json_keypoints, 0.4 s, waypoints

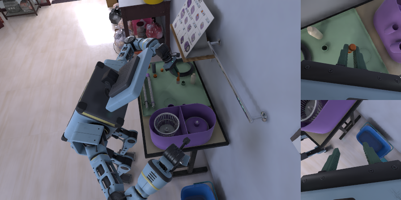R 524 -257 967, 12 35 -93, 95 -32 0, 60. L 476 379 941, 53 -22 -82, -39 -92 -1, 15. Base. Camera 511 -683 1959, -15 62 -77, 99 14 -7
{"right": {"points": [509.7, -299.3, 1078.5, 485.6, -244.4, 967.1, 561.5, -270.0, 966.9]}, "left": {"points": [412.6, 405.4, 1039.7, 469.4, 363.5, 941.1, 482.8, 395.4, 941.3]}, "base": [0.0, 0.0, 0.000]}

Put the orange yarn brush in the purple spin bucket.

{"right": {"points": [509.6, -299.1, 1078.6, 485.5, -244.1, 967.2, 561.4, -269.8, 967.0]}, "left": {"points": [430.2, 319.0, 1072.0, 468.6, 260.9, 973.8, 483.7, 274.6, 973.7]}, "base": [-0.1, 0.0, 0.000]}
